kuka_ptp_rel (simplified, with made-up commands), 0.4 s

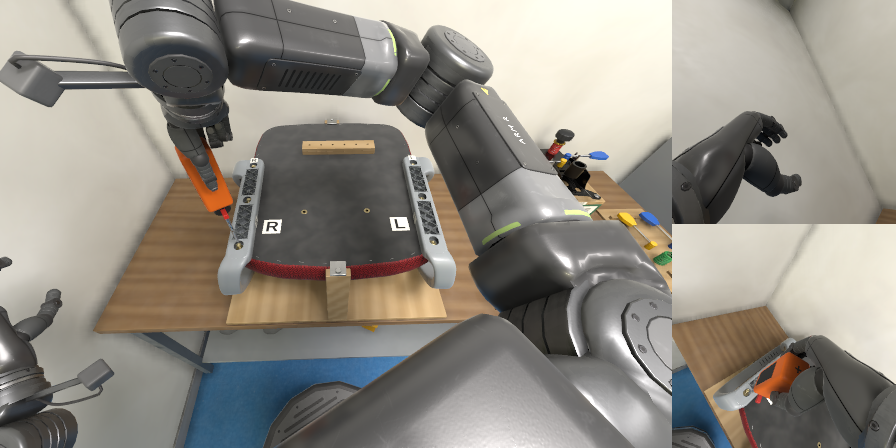R joints 101 23 -73 111 70 -101 83, 429 -20 457, -1 5 -100, 100 0 -1, 36, tips 14 21 124, 24 71 125, 6 72 125, -10 43 56, -22 41 51. L joints -15 26 -1 131 -62 -22 96, 447 278 352, 95 -8 -29, -30 -23 -93, 60, tips 15 -9 124, 21 -84 125, 4 -84 125, -13 -85 121, -28 -87 109. Torso joints 364. Base. Head -29 50. Camera 61 -37 712, 56 -31 -77, -49 -87 0

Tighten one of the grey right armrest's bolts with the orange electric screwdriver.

R: GRIP(21.0)
R: SET_thumb({thumb_x 1.7, thumb_y -0.1, thumb_z 0.1})
L: PTP_REL {A1 0.03, A2 0.01, A3 -0.05, A4 0.00, A5 0.02, A6 -0.04, A7 -0.05}
L: GRIP(60.0)
